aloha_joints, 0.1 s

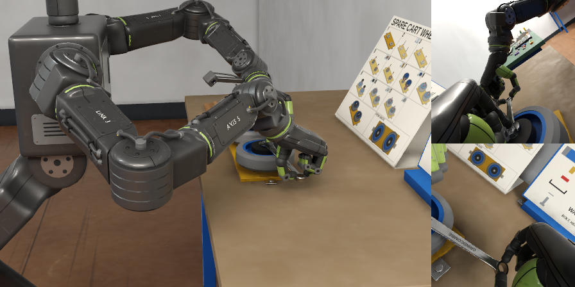R joints 58 64 -57 120 61 -62 42, 475 -208 23, 3 17 -99, 96 27 8, 6, tips 17 32 107, 18 61 109, 6 45 63, -10 43 56, -22 41 51. L joints 96 34 -108 107 134 -11 -46, 435 -71 62, 8 -49 -87, -15 85 -50, 0, tips 21 -44 80, 17 -50 125, 6 -44 75, -10 -41 66, -22 -39 60. Torso joints 331. Base. Camera 209 -1454 508, 8 95 -31, 100 -9 -2
[1.683, 0.596, -1.881, 1.874, 2.343, -0.192, -0.797, 0.00, 0.021, -0.044, 0.080, 0.017, -0.050, 0.125, 0.006, -0.044, 0.075, -0.010, -0.041, 0.066, -0.022, -0.039, 0.060, 1.017, 1.115, -0.997, 2.102, 1.066, -1.083, 0.732, 0.06, 0.017, 0.032, 0.107, 0.018, 0.061, 0.109, 0.006, 0.045, 0.063, -0.010, 0.043, 0.056, -0.022, 0.041, 0.051, 0.331, 0.000, 0.000, 0.000]

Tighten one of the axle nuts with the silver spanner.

[1.680, 0.594, -1.883, 1.873, 2.342, -0.192, -0.798, 0.00, 0.021, -0.044, 0.080, 0.016, -0.054, 0.126, 0.006, -0.044, 0.075, -0.010, -0.041, 0.066, -0.022, -0.039, 0.060, 1.016, 1.114, -0.997, 2.103, 1.063, -1.083, 0.734, 0.03, 0.017, 0.032, 0.106, 0.018, 0.060, 0.108, 0.006, 0.045, 0.063, -0.011, 0.042, 0.057, -0.021, 0.041, 0.052, 0.331, 0.000, 0.000, 0.000]
